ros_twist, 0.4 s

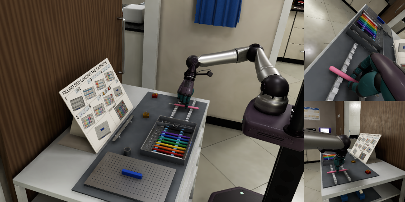R 461 0 891, 0 1 -100, -14 99 0, 0, tips 15 36 124, 16 57 126, 6 43 71, -10 40 63, -21 39 56. Base. Camera 58 1297 1646, 38 -79 -48, -89 -45 5

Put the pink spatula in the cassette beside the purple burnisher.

twist: {linear: {x: -0.022, y: 0.117, z: 0.072}, angular: {x: 0.00, y: 0.00, z: 0.00}}
gripper: {position: 0.000}
thumb: {thumb_x: 0.002, thumb_y: -0.001, thumb_z: 0.000}
index: {index_x: 0.000, index_y: 0.000, index_z: 0.000}
middle: {middle_x: 0.000, middle_y: 0.000, middle_z: -0.007}
ring: {ring_x: 0.000, ring_y: 0.000, ring_z: -0.007}
little: {little_x: -0.001, little_y: 0.000, little_z: -0.004}
cmd_vel: {linear: {x: 0.000, y: 0.000}, angular: {z: 0.000}}
